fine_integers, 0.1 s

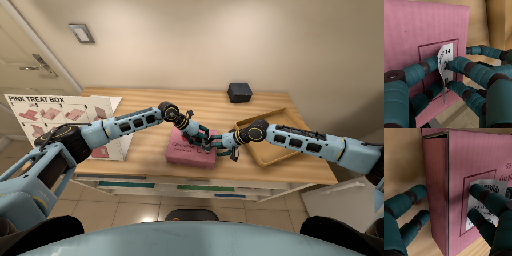R 414 -106 47, 9 58 -81, 12 80 59, 50, tips 19 -33 131, 19 33 131, -19 34 131, -19 -32 131. L 439 -53 82, -10 -63 -77, -12 -76 64, 14, tips 19 14 131, 19 -17 131, -19 -15 131, -19 14 131. Base. Head 0 54. Camera 125 -1 617, 58 0 -81, 0 -100 0
41399,-10583,4709,2127,29350,9515,4971,1870,-3264,13061,1857,3328,13088,-1857,3403,13111,-1857,-3221,13080,43868,-5325,8166,24382,-1911,-674,1397,1867,1352,13074,1857,-1665,13133,-1857,-1486,13087,-1857,1439,13115,0,0,0,9,9498

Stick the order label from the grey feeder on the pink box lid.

41387,-10666,4244,2168,29437,9329,4646,1870,-3280,13064,1857,2953,13098,-1857,2698,13101,-1857,-3252,13084,43972,-4901,8209,24385,-1904,-666,1483,1867,1371,13009,1857,-1675,13089,-1857,-1492,13105,-1857,1435,13123,7,2,3,18,9497
